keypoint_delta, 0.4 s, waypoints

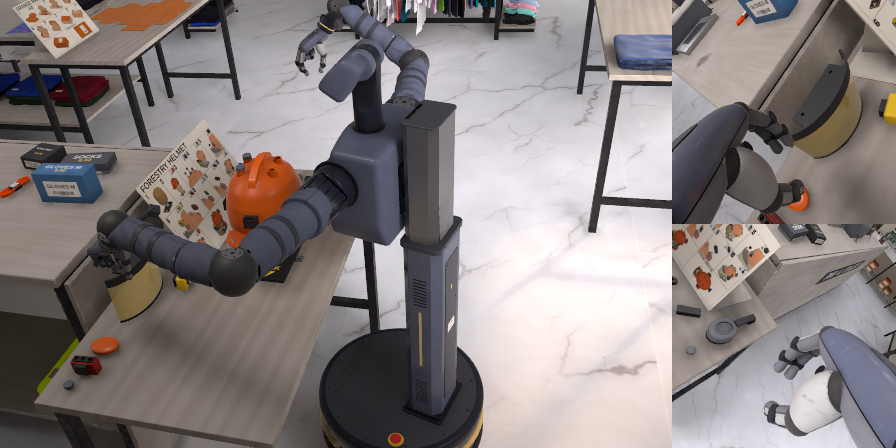R -151 836 2066, 0 100 0, -99 0 -17, 33, tips 15 23 124, 24 70 125, 7 71 125, -10 40 66, -21 40 59. L -602 950 1210, 0 100 5, 70 4 -71, 38, tips 15 -20 124, 24 -74 125, 6 -73 125, -10 -40 66, -22 -39 59. Base. Camera 1163, -5 58 81, 100 9 0

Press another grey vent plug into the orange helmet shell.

R500500500496500499505500501t500500500r500500500l500500500 L423581407512501509478501475t500500500i500500500m500500500r500500500l500500500
